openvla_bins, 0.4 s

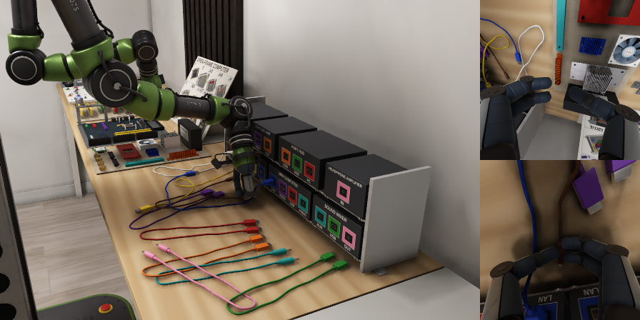R 15 107 1190, 5 93 37, -24 -35 91, 4, tips 0 -10 128, 12 11 131, -12 11 131. L -256 -142 1438, 26 94 20, -37 -9 93, 23, tips 0 21 129, 12 -19 130, -12 -19 131. Base. Camera 1305, 0 -93 -36

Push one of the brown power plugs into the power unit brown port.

127 117 124 128 128 128 0 128 127 129 128 130 129 128 130 129 128 128 128 128 128 128 47 128 128 128 128 128 128 128 128 128 128 128 128
